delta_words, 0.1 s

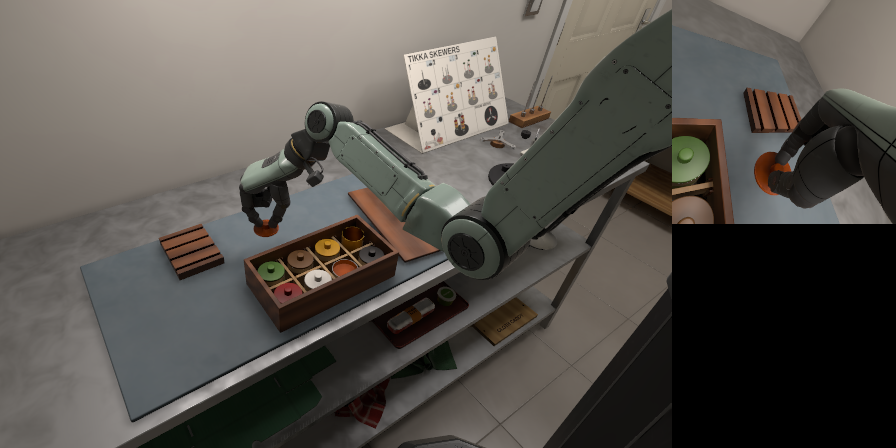R -120 594 721, -1 100 1, -100 -1 10, 1, tips 20 42 148, 22 70 150, 8 53 80, -14 49 71. Base. Camera 704, 3 64 77, 100 -5 0

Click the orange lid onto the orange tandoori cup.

R right 43 up 16 near 20 ccw 1 close 1t501506498i501494498m500500497r500501497 B500500500
